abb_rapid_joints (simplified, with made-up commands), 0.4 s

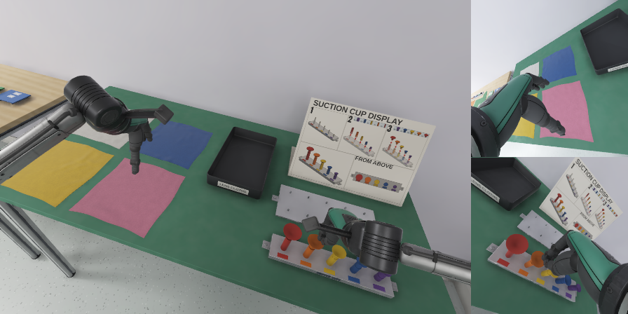R joints -23 118 23 133 57 -61 92, 462 -271 119, 5 -2 -100, 95 -32 5, 0, tips 15 41 123, 24 47 125, 6 49 125, -10 43 57, -22 41 51. L joints 91 43 -64 90 59 -84 42, 623 192 228, 0 0 -100, -100 -1 0, 96, tips 15 12 123, 21 -106 124, 4 -106 125, -13 -107 122, -28 -104 102. Torso joints 242. Base. Camera 191 21 619, 74 -11 -67, -4 -99 11
T_ROB_R: MoveAbsJ [-22.8,117.5,23.0,133.1,57.0,-61.1,91.9], v10, fine, tool0;
T_ROB_R: g_MoveTo 0.0;
T_ROB_R: Set_thumb [14.5,41.0,123.4];
T_ROB_R: Set_index [23.6,47.5,124.7];
T_ROB_R: Set_middle [5.9,49.3,124.7];
T_ROB_R: Set_ring [-10.3,42.8,56.7];
T_ROB_R: Set_little [-21.7,41.4,51.4];
T_ROB_L: MoveAbsJ [90.6,42.9,-63.8,89.8,59.1,-83.8,41.6], v10, fine, tool0;
T_ROB_L: g_MoveTo 96.0;
T_ROB_L: Set_thumb [15.1,12.0,123.1];
T_ROB_L: Set_index [21.1,-105.7,124.2];
T_ROB_L: Set_middle [4.0,-106.2,125.3];
T_ROB_L: Set_ring [-12.5,-106.9,121.6];
T_ROB_L: Set_little [-28.1,-104.5,102.2];
Set_torso [241.8];
Set_base [0.0,0.0,0.0];

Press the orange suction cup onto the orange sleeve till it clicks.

T_ROB_R: MoveAbsJ [-25.9,120.4,25.0,132.5,56.5,-60.4,95.0], v40, fine, tool0;
T_ROB_R: Set_thumb [14.5,43.8,122.6];
T_ROB_R: Set_index [24.2,49.1,124.5];
T_ROB_R: Set_middle [6.1,49.0,124.6];
T_ROB_R: Set_ring [-10.3,41.8,59.7];
T_ROB_R: Set_little [-20.6,40.4,54.4];
